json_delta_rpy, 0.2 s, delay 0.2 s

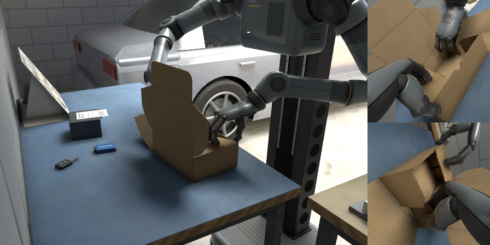R 502 -42 853, 52 -1 -85, -4 100 -3, 0, tips 15 37 123, 24 53 125, 6 50 124, -16 83 125. L 406 144 889, 20 -6 -98, -90 38 -20, 57, tips 17 -8 124, 27 -81 125, 6 -83 124, -15 -76 119. Base. Camera 975 833 1306, -49 -79 -38, -85 53 -1

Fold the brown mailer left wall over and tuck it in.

{"left": {"grip": 0.87, "thumb": {"thumb_x": 0.2, "thumb_y": 0.9, "thumb_z": 0.1}, "middle": {"middle_x": 0.0, "middle_y": -1.0, "middle_z": 0.1}, "ring": {"ring_x": -0.5, "ring_y": -5.3, "ring_z": -0.9}}}
